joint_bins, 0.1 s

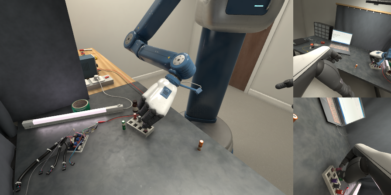R joints 6 41 -35 117 -13 -88 42, 592 -385 73, -2 -50 -87, 99 -16 7, 1, tips 21 50 176, 23 80 178, 9 64 89, -14 61 80, -31 60 72. L joints -9 41 -12 131 58 -49 36, 509 118 226, -8 -73 -68, -99 16 -5, 136, tips 21 15 175, 30 -148 177, 6 -149 178, -18 -150 173, -40 -147 146. Torso joints 494. Camera 1051 -296 515, -82 -16 -56, -20 98 1

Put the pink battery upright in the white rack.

128 128 128 128 128 128 128 1 128 128 128 128 128 128 128 128 128 128 128 128 128 128 128 128 128 128 128 128 128 128 255 128 128 128 128 128 128 128 128 128 128 128 128 128 128 128 128
